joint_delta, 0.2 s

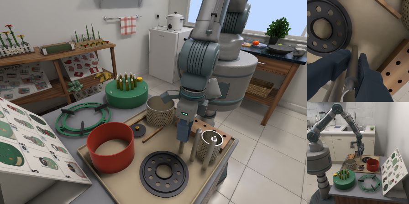R joints 4 43 109 0 28 -93, 549 -37 90, 0 0 -100, -100 1 0, 15. Torso joints 272. Base. Camera 917 19 454, -75 -35 -56, -43 90 2

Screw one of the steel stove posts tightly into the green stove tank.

R499490502500509500494 B500500500
